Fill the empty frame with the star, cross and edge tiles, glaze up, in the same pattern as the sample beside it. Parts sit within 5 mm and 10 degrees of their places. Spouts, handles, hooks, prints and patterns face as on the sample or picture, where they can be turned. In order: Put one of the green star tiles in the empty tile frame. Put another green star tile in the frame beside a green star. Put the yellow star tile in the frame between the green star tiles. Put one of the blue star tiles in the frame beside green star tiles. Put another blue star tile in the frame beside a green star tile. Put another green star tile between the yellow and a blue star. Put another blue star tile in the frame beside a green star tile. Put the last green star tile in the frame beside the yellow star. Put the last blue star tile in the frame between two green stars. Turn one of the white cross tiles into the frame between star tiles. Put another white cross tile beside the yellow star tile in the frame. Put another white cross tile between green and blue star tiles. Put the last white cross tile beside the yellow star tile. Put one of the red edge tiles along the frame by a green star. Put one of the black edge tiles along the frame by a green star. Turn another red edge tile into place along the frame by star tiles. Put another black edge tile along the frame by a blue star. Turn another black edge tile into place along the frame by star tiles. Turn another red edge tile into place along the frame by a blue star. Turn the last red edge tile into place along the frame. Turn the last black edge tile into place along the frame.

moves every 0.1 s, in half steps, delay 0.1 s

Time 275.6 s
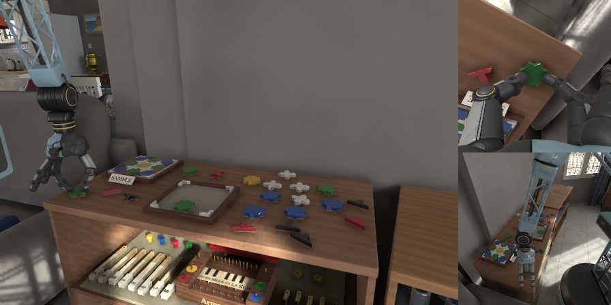C518 R378595478500600500400500499026t500475676i530616664m500525679r470616664e375418437

R500496498i500492505r500492505
R500488498i500492505r500492505
R502478500i500492505r500492505
R516466499i500492505r500492505
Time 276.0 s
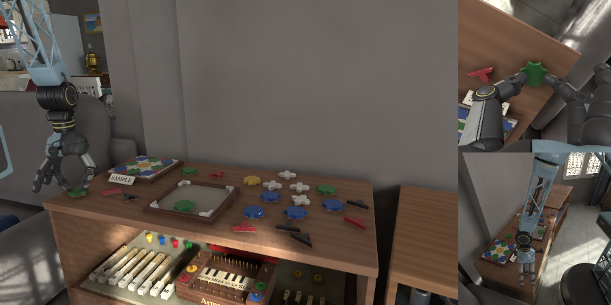C518 R378592478500600500400500499026t500475676i530605671m500525679r470605671e375416435

R534460496i500492505r500492505
R562466492i500492504r500492504e541472479
R585476486e559480484
R609488483e577488489
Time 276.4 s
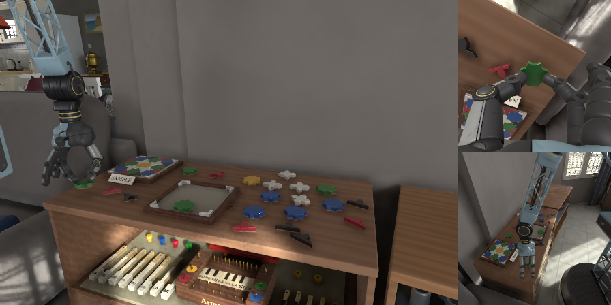C518 R389586476500600500400500499026t500475676i530597675m500525679r470597675e383411431

R621494482i500497501r500497501e588494492
R627500482e590500492
R625502480e590502490
R625500480e587504486
